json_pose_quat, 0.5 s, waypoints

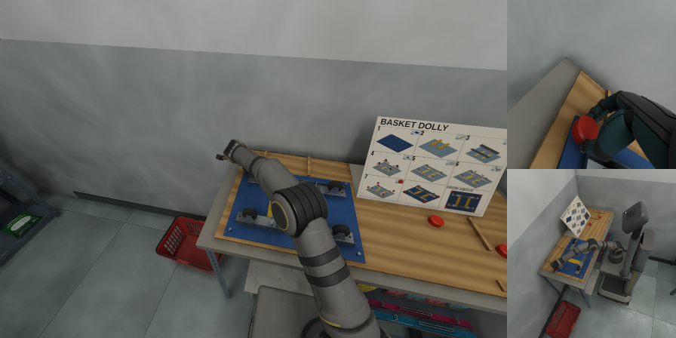R 586 309 911, 2 0 -100, 97 -26 2, 28, tips 5 20 103, 18 60 105, 5 60 104. Base. Head 11 45. Camera 21 177 1494, 69 13 -71, 19 -98 0
{"arm": {"position": [0.586, 0.309, 0.911], "rotation": [0.006, 0.793, 0.610, 0.009], "gripper": 0.028, "thumb": [0.005, 0.020, 0.103], "index": [0.018, 0.060, 0.105], "middle": [0.005, 0.060, 0.104]}, "base": [0.000, 0.000, 0.000], "head": [0.194, 0.786]}

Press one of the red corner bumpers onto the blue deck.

{"arm": {"position": [0.586, 0.307, 0.911], "rotation": [0.006, 0.795, 0.607, 0.008], "gripper": 0.030, "thumb": [0.004, 0.018, 0.103], "index": [0.017, 0.062, 0.105], "middle": [0.005, 0.062, 0.104]}}
